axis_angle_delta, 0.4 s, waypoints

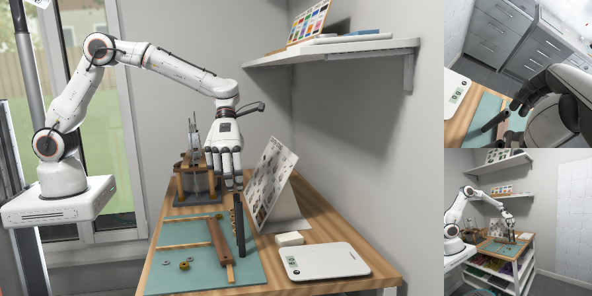R 650 -184 236, 2 1 -100, -18 -98 -1, 37, tips 21 37 177, 34 96 178, 9 96 178, -14 57 94, -30 56 85. Base. Camera 589 -1141 554, 3 98 -21, 100 -5 -8

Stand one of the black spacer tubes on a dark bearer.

position: 0.2 -3.5 -3.2; rotation: -0.04 0.19 -0.98 7.3; thumb: 0.0 0.0 0.0; index: 0.0 -0.1 0.0; middle: 0.0 0.0 0.0; ring: -0.1 0.0 0.0; little: 0.0 0.0 0.0
base: 0.0 0.0 0.0
